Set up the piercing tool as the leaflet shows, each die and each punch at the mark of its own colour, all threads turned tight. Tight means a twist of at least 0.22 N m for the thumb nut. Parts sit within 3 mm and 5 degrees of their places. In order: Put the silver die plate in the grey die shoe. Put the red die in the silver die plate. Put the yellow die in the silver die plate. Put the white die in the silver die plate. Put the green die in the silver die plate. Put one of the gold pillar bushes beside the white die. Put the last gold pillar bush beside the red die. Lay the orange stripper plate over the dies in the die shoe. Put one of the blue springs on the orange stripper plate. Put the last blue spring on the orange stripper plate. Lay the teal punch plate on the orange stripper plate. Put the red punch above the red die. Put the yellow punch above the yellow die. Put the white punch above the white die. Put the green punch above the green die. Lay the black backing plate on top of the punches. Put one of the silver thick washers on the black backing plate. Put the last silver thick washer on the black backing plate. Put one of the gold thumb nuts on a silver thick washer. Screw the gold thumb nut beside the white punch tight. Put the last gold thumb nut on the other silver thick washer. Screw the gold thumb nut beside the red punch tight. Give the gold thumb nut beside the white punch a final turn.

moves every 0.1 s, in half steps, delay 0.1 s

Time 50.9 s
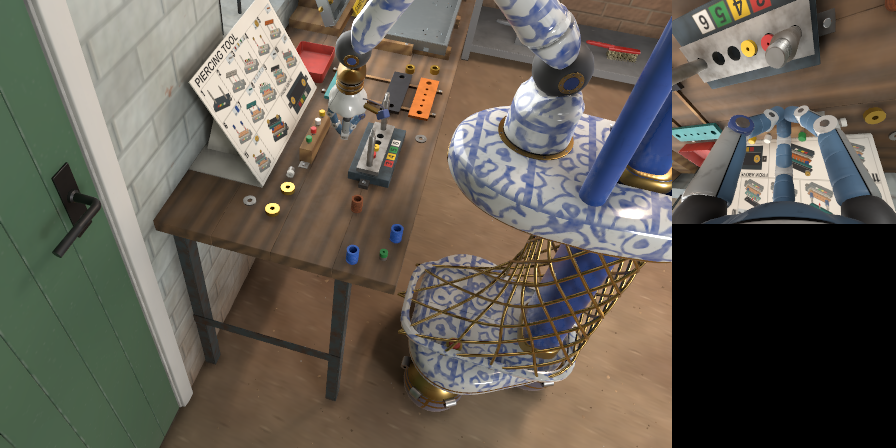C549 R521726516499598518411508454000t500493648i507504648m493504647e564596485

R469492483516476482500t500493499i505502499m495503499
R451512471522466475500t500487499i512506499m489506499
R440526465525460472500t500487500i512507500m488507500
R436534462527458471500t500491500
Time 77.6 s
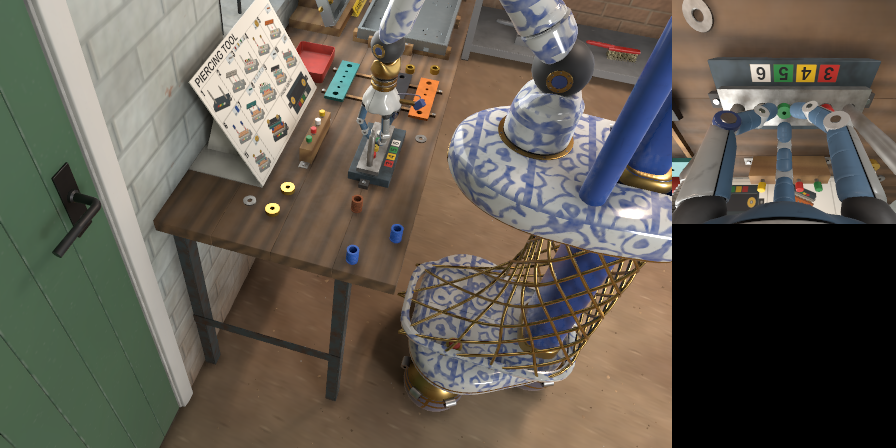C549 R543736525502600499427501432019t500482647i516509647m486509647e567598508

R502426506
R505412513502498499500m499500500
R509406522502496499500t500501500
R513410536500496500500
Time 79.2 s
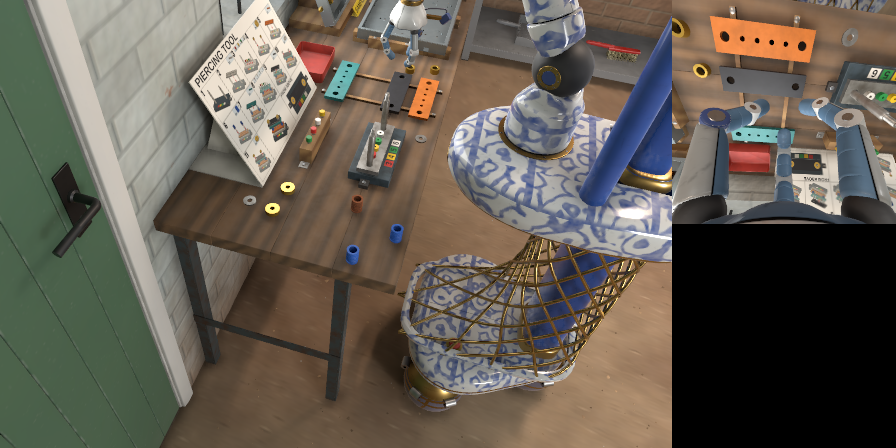C549 R562715580501600499434500424040t500472647i524514647m476514647e585595529

R528540588501496502500
R528540588501496502500
R530540587503496501500e502556558
R527540586
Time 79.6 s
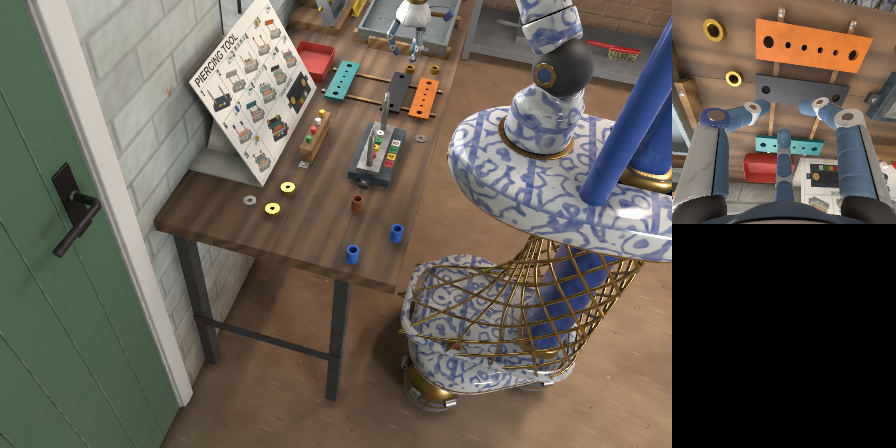C549 R567723597501600499436499423040t500472647i524514647m476514647e586604541

R526544582503498501500
R522552567503496501500
R515556546
R506548526
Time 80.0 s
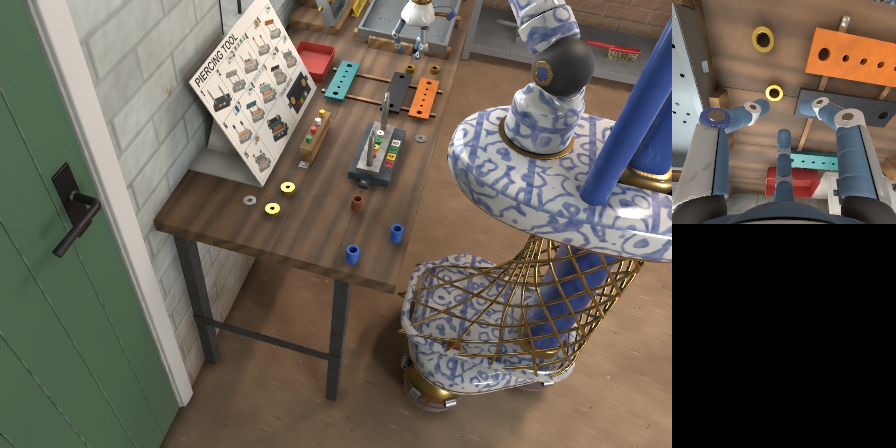C549 R573733614500600499438499421040t500472647i524514647m476514647e588619553

R502536510
R501518502
R497504499
hold
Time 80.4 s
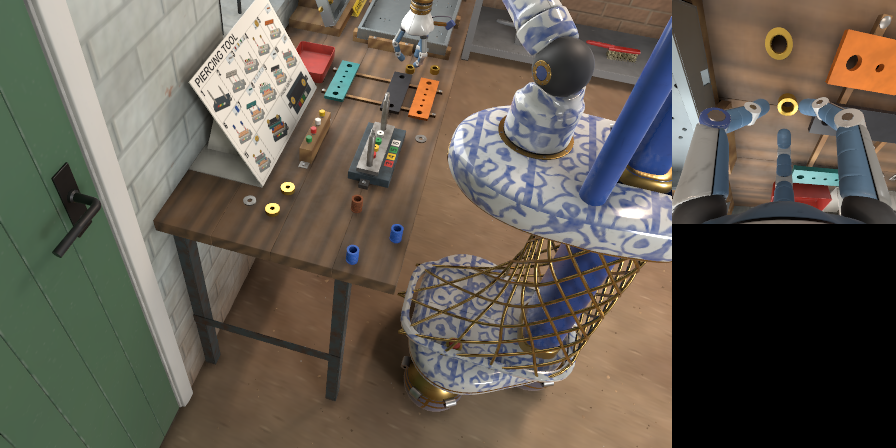C549 R575741618500600500439500421040t500472647i524514647m476514647e589626557

R500498500500498500500
R500498500
hold
hold
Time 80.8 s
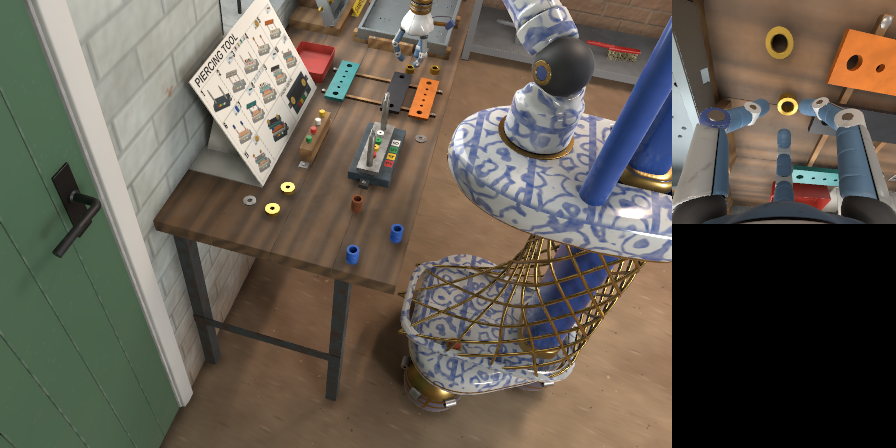C549 R574741618500600500439500420040t500472647i524514647m476514647e589626557

R500500500
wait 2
R500514496
R501528491t500503500i496497500m503498500
R500530494t500506500i495496500m505497500
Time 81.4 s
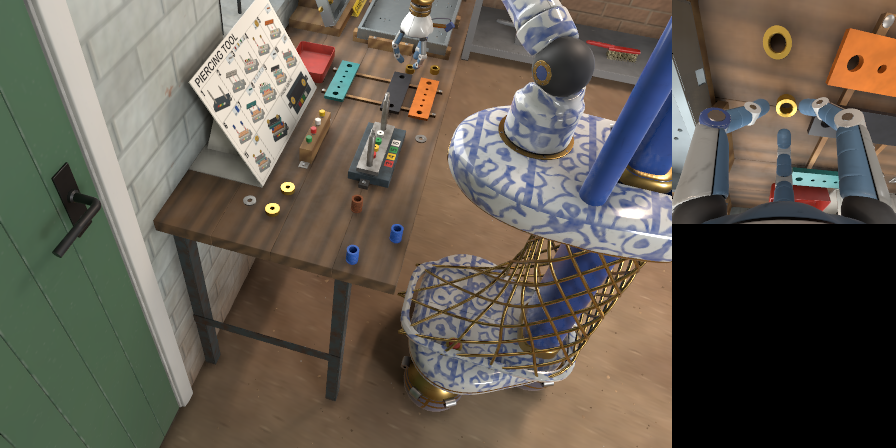C549 R574743617500600500439500420040t500472647i524514647m476514647e588626557

R499526498i494496500
R500514500t500506500i494497500m505497500
Rt500505500i494497500m505497500
Rt500506500i494497499m505497500
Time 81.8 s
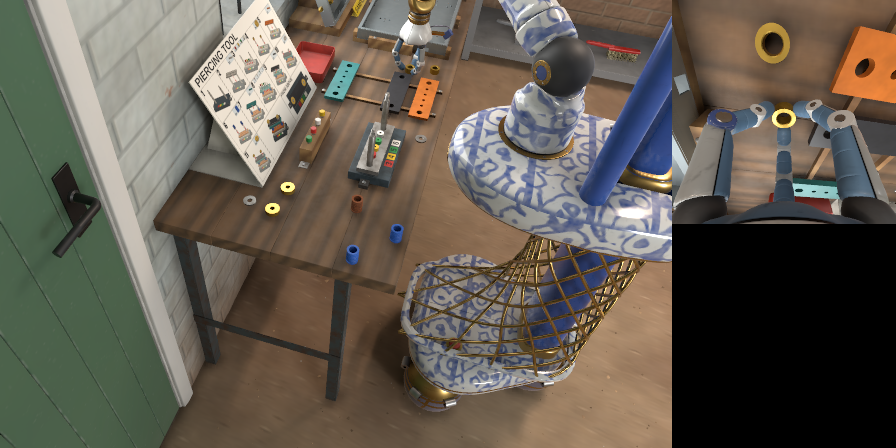C549 R574748617500600500439500420026t500479647i517510648m481511647e588629558

Rt500502499i497498498m502498499
Rt500506497i491495495m508495495
R500498500t500511494i485491491m515491491
R499482498500504500500t500514493i483490490m518490490
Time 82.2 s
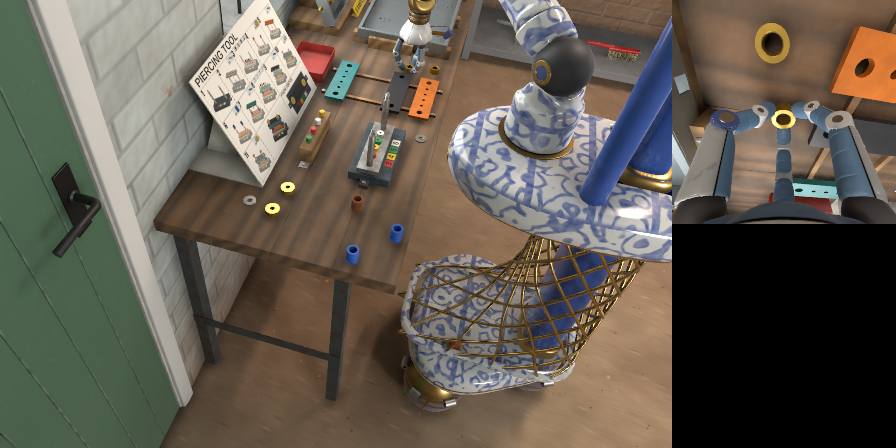C549 R574748617500600500439500420022t500481647i516509647m483510647e588629558

R497464493500508500500
R489456470500516500500
R483452444500524500500
R475452424500530500500i483491491
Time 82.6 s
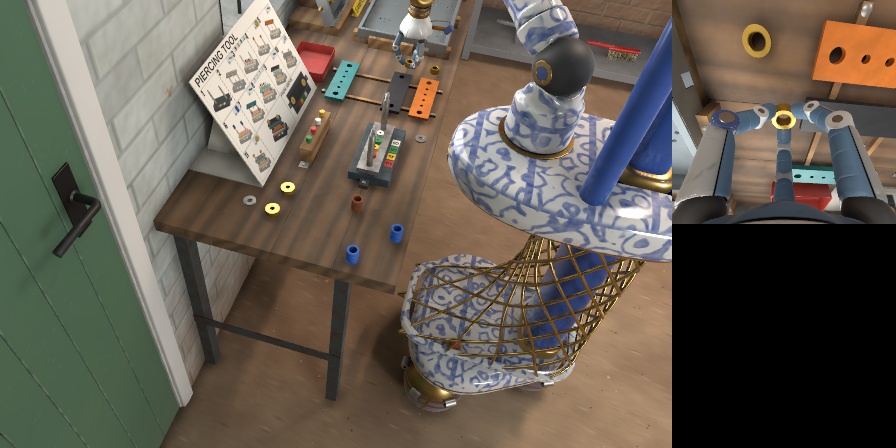C549 R573740612500600500432500427021t500482646i515509646m483510646e587623555

R470454413498532501500e469436437
R470456408497534499500e469440431
R469456407497534499500
R468454409497532499500
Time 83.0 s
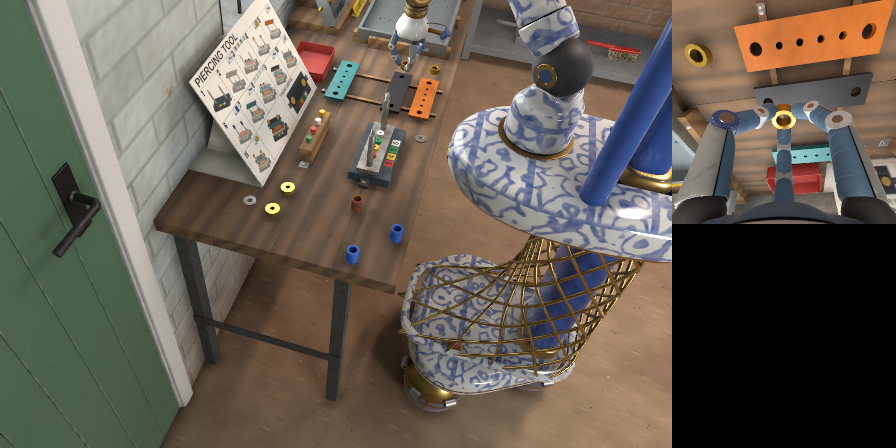C549 R566730593500600501416500446021t500482646i515509646m483510646e582608541

R468454409497534499500
R468456409497534499500
R470456408497534499500
R470456408497534499500
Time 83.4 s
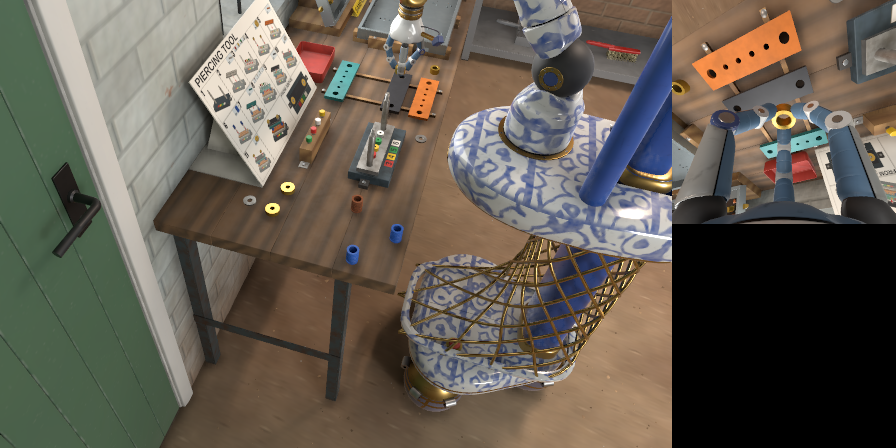C549 R559720573500600501405500469021t500482646i515509646m483510646e579596525

R470456408497532499500
R470454408499532498500e507466419
R469456411499532498500e511470422
R472460417497532499500e518474434
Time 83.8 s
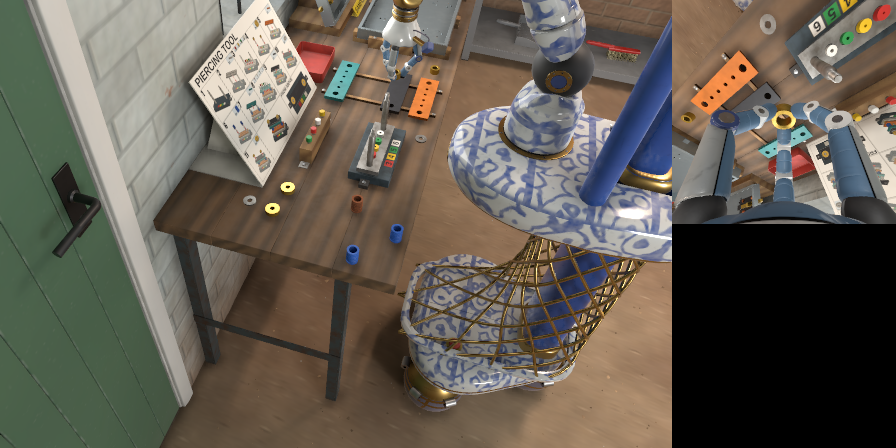C549 R552709551500600501400500497021t500482646i515509646m483510646e581586503

R476468428498528501500
R484490450498518501500
R491510473499510498500
R495512489
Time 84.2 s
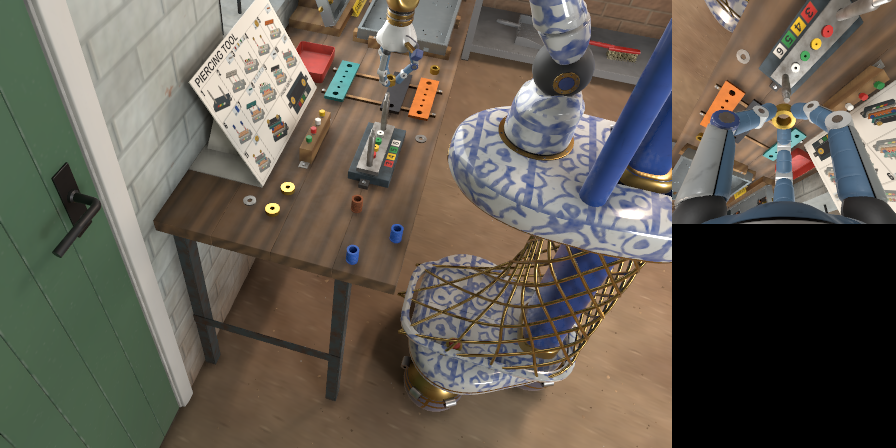C549 R548705540500600501401500512021t500482646i515509646m483510646e584583496

R498504496498500501500
hold
R501500502
hold
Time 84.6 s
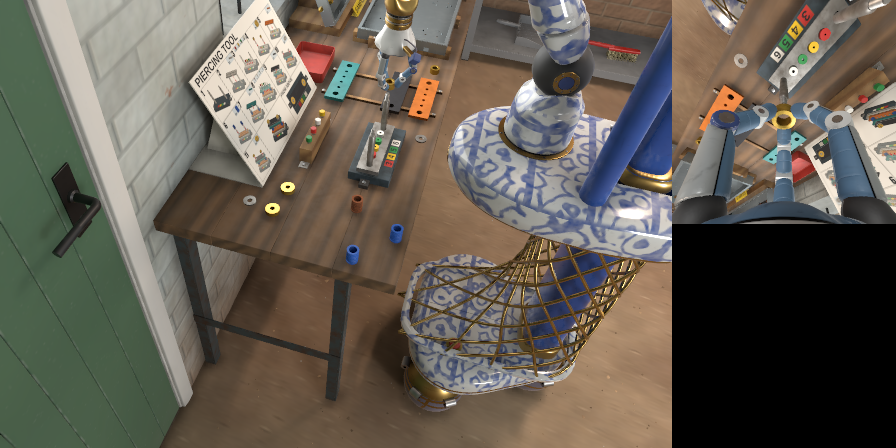C549 R548707539500600500401500513021t500482646i515509646m483510646e583584496

Ri483492491
hold
hold
R500512500502500499500
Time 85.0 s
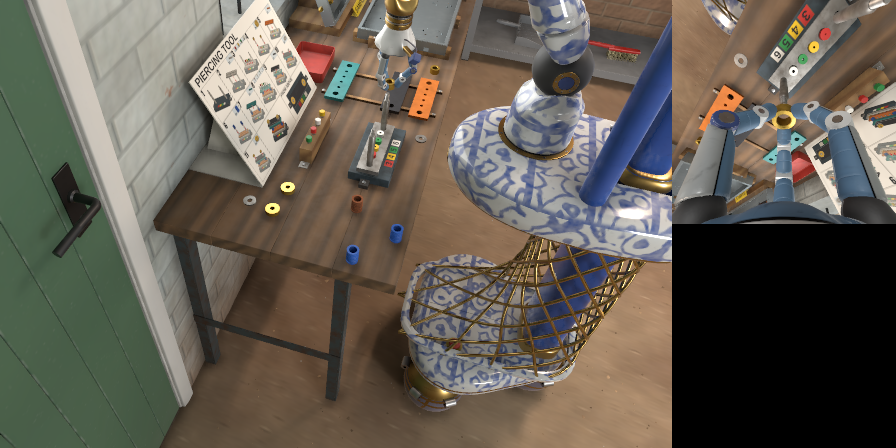C549 R548707539500600500401500513021t500482646i515509646m483510646e583584496

R499524498504500498500
R499526498
R502524499
R502524499
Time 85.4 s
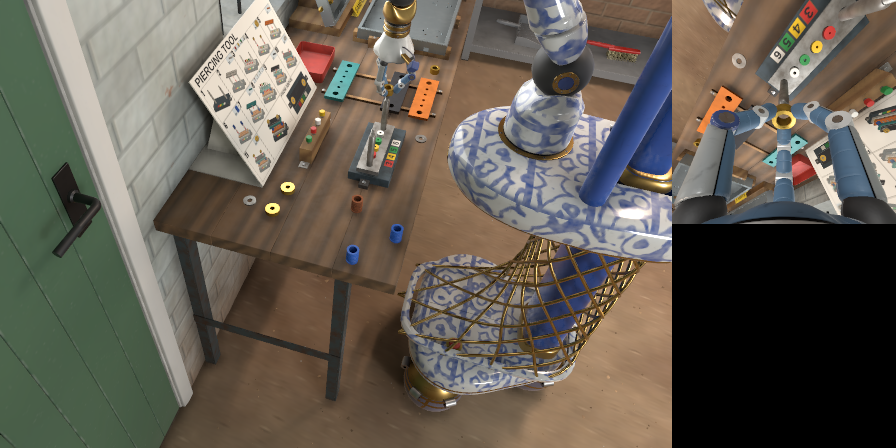C549 R548711539501600502401501513021t500482646i515509646m483510646e580585496

R500524500
R500524500
R500524500
R500530500
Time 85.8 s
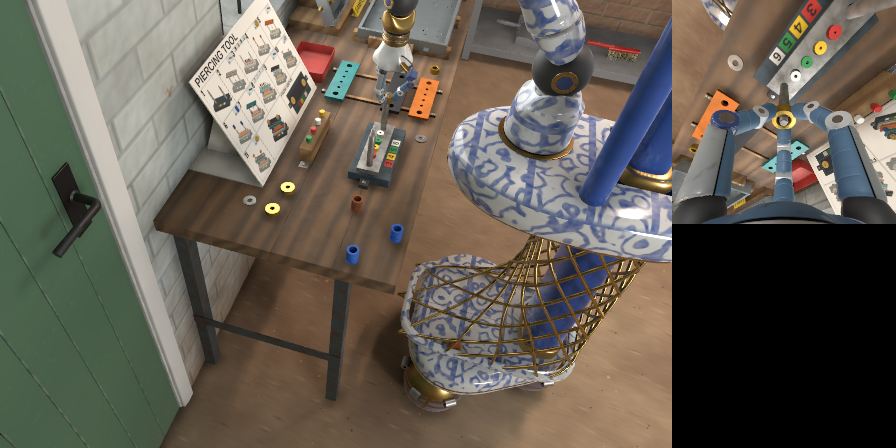C549 R548717539501600501401501513021t500482646i515509646m483510646e576588499

R500536500501500502500
R500544500
R500550500
R498548501
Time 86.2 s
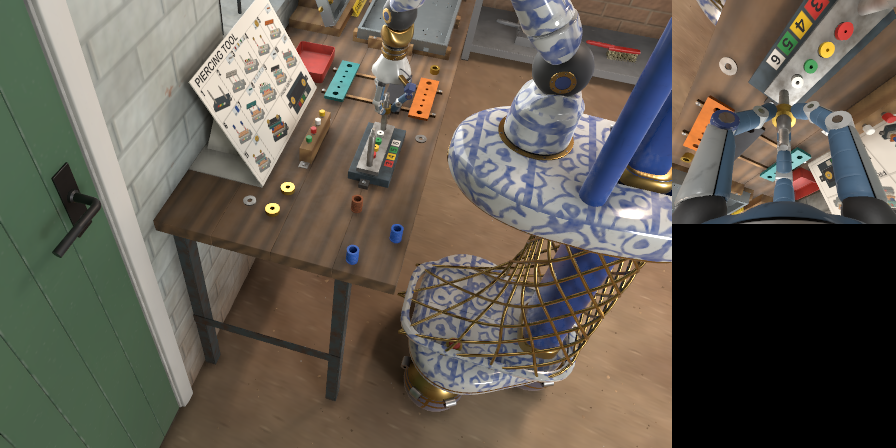C549 R548726539500600502401500513021t500482646i515509646m483510646e572592502

R498542501
R500534500
R500524500
R498512501
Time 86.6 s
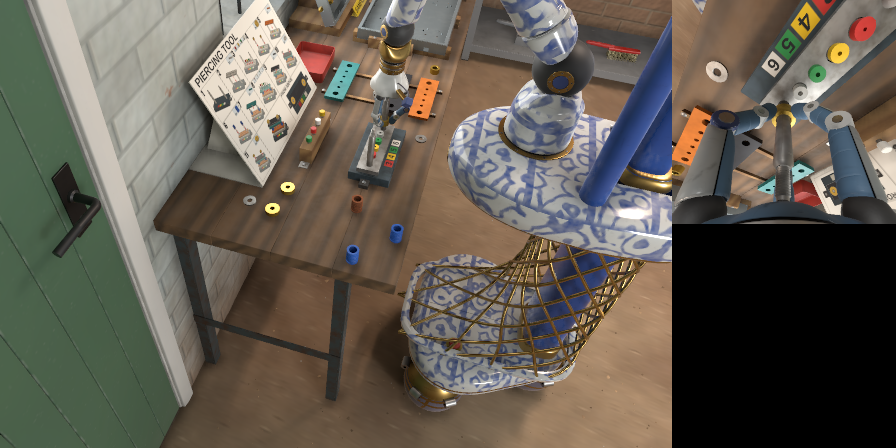C549 R548735539501600502401500513021t500482646i515509646m483510646e567598508

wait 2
R498500501t500509496i487494494m513492493
R498502501t500503499i495498498m505497498
Rt500499500i501500500m500501500
Rt500499500i501501500m499501500
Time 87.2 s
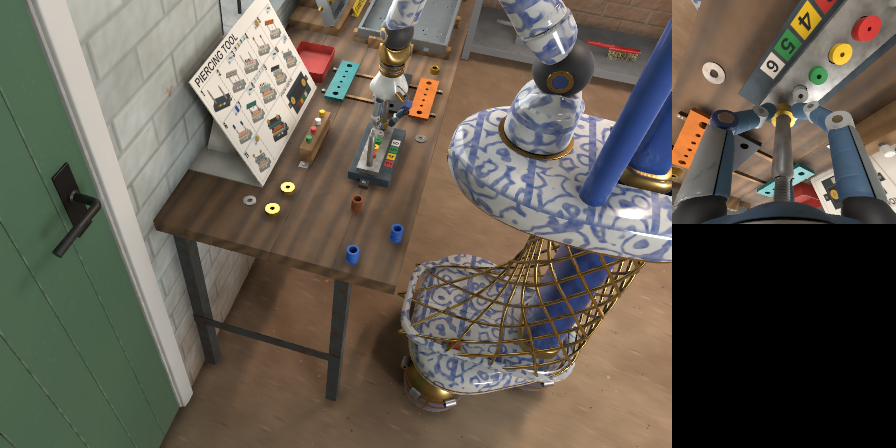C549 R548736539500600502401500513022t500481647i516509647m482510647e566599509

Rt500499500i501501500m499501500
R500496500t500499500i501502500m498501500
R500482500t500495500i506504500m496503500
R502464499t500495500i505503500m497502500
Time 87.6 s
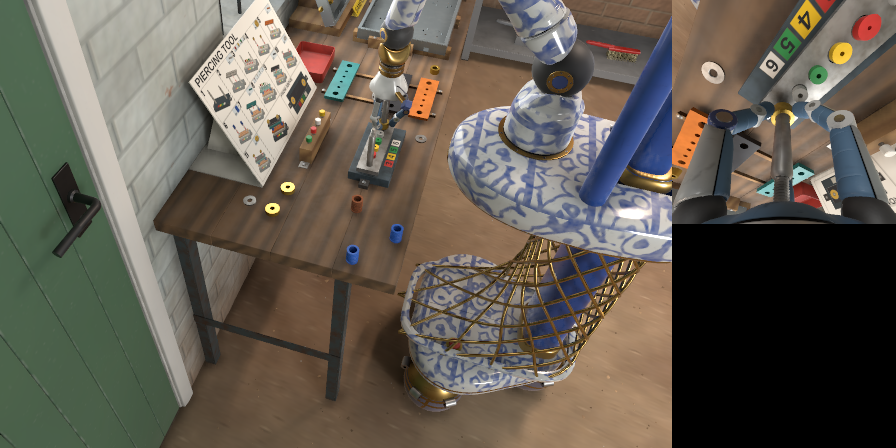C549 R548736539500600502401500513026t500479647i517510647m481511647e566599509

R502450499
R502442499t500499500
R502440499
R500438500e528470464
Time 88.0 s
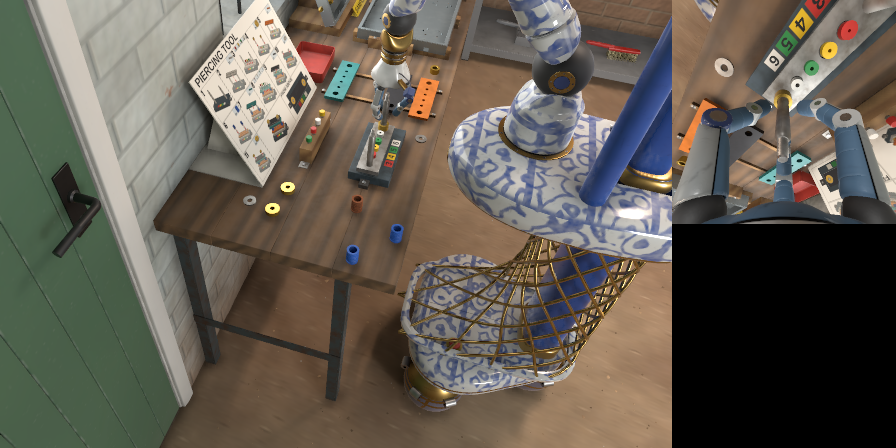C549 R548726539500600502401500513035t500474647i522513647m478513647e571592503

R501438502
R502440504t500498500i502501500m498501500
R509442516499498498500
R520450533499496498500
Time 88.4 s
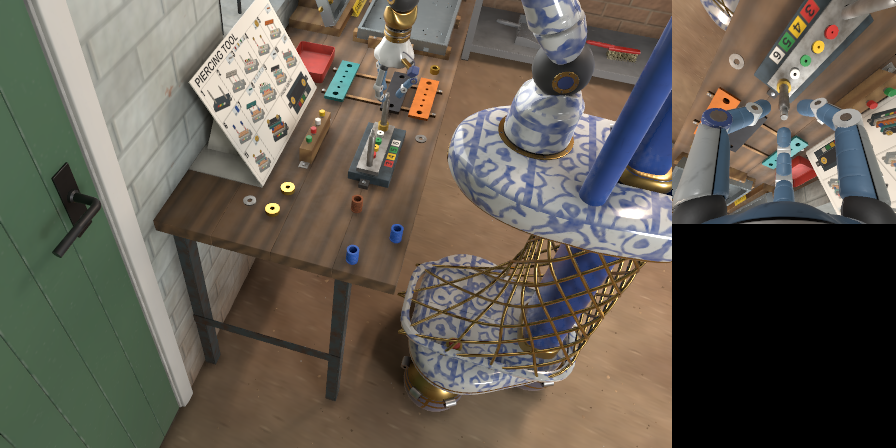C549 R548712539500600502401499513036t500474647i522513647m478513647e579586497

R533484558499496498500
R541518578500494500500
R545536587500494500500
R550538588500496500500
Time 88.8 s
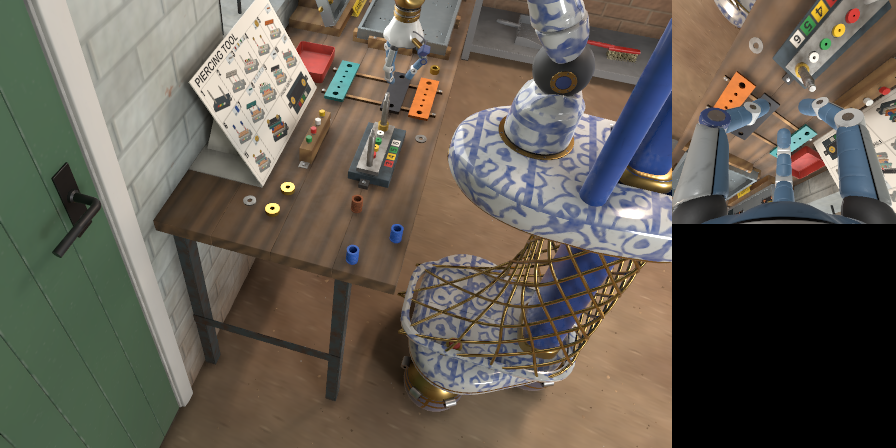C549 R555708551500600501400500509039t500472647i524514647m476514647e582585502

R549538586500496500500
R547536587500494500500
R549536586
R549536586503496501500e502538566
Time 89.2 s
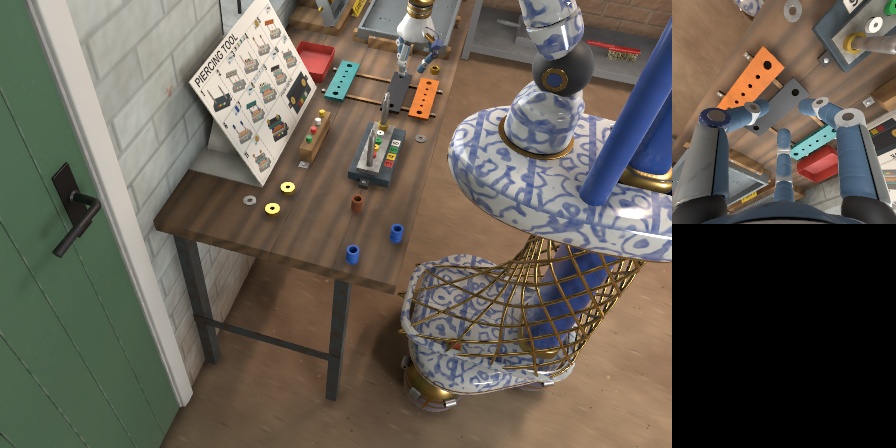C549 R567717572500600500400500505039t500472647i524514647m476514647e580594523

R549536586503494501500
R549536586
R547536587500496500500
R547536587501494502500
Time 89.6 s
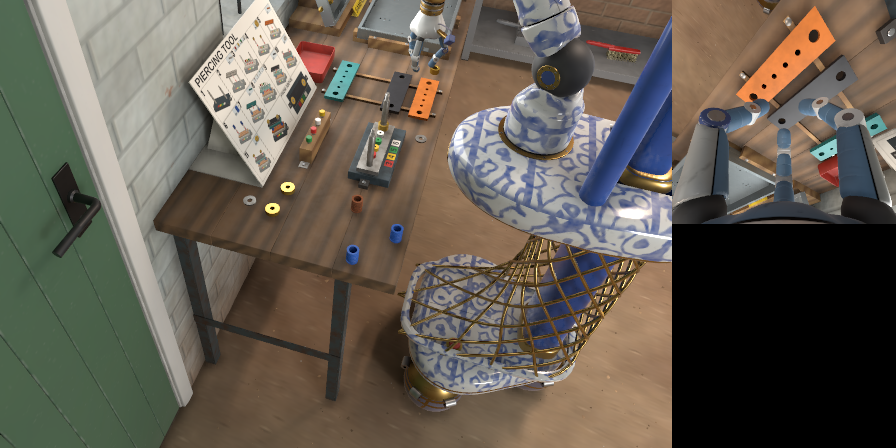C549 R578726591500600500400500501039t500472647i524514647m476514647e583604538

R548536584503494501500
R548536584
R543534577502496499500
R537534567
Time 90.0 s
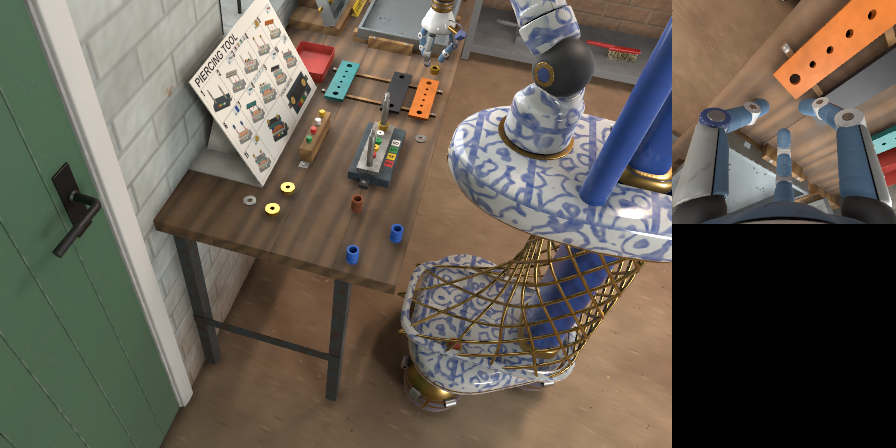C549 R587733608500600500400500498039t500472647i524514647m476514647e587613549

R524532542503498501500
R510530520
R502518506
hold
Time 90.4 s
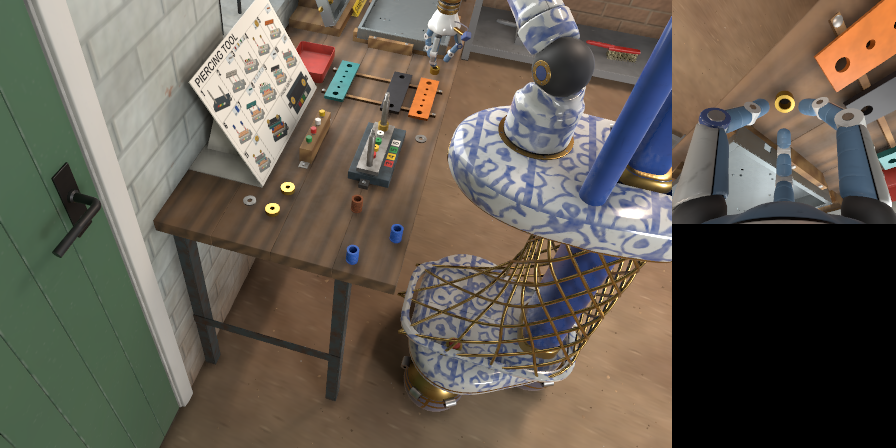C549 R593741617500600500400500496039t500472647i524514647m476514647e592623557

hold
hold
hold
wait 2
R499512498
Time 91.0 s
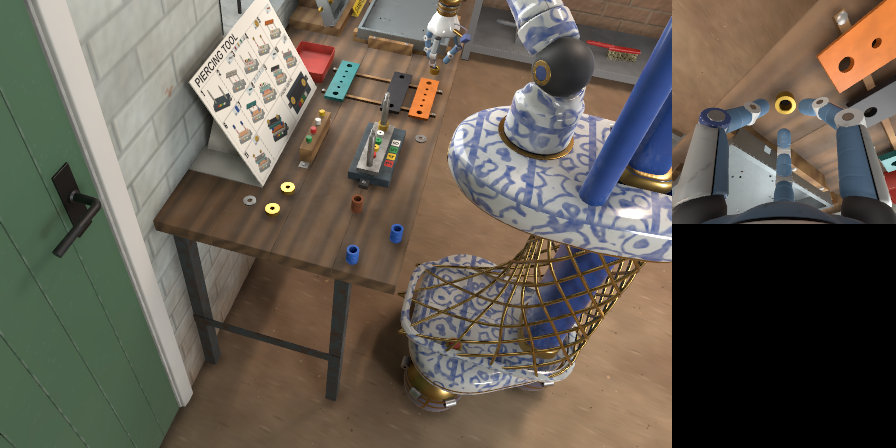C549 R593741618500600500400500496039t500472647i524514647m476514647e592623557

R500526496t500504500i497498500m503498500e492518506
R501528497t500506500i495497500m505497500
R499522498t500506500
R499514498t500506500i495497500m505497500
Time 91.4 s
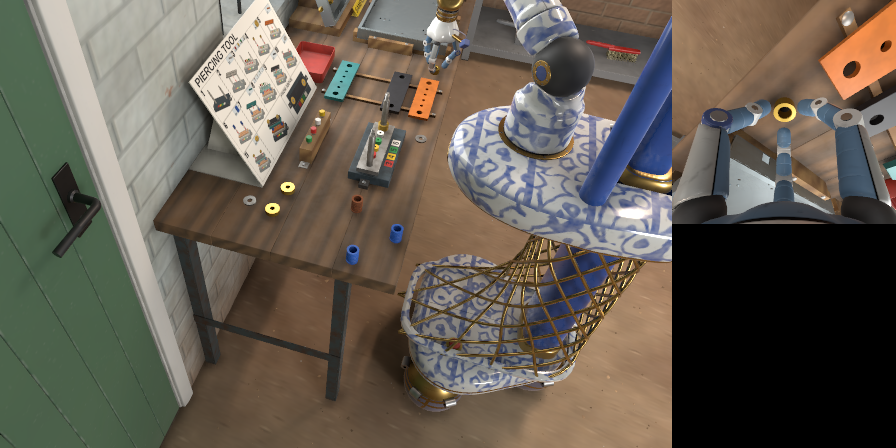C549 R593746617500600500400500496034t500475647i522513647m478512647e590626558

Rt500506500i495497500m505497500
Rt500506500i495497500m505497500
Rt500501499i498499499m502499499
Rt500506497i492495496m507496496
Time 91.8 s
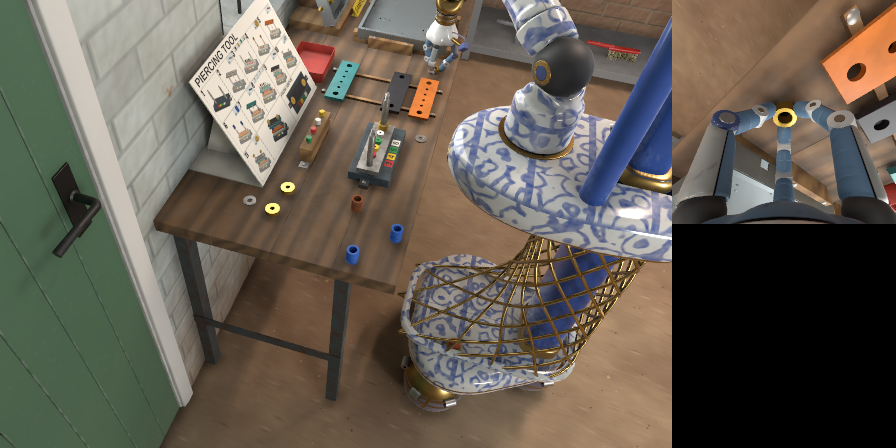C549 R593747617500600500400500496024t500481648i518511648m483510648e590627558

R500496500t500510495i486491492m513492493
R500482500t500514493i482489489m517490490
R498466494500498500500i482490490m516491491
R485458469500494500500
